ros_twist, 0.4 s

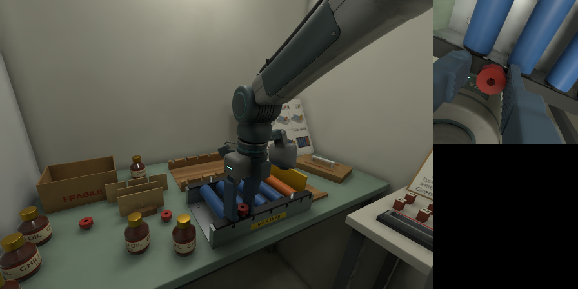R 363 -44 73, 0 0 -100, 13 -99 0, 39. Base. Camera 60 212 377, 82 -46 -34, -48 -88 3

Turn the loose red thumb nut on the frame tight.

twist: {linear: {x: 0.024, y: 0.004, z: 0.001}, angular: {x: -0.01, y: 0.00, z: 1.61}}
gripper: {position: 0.039}
cmd_vel: {linear: {x: 0.000, y: 0.000}, angular: {z: 0.000}}
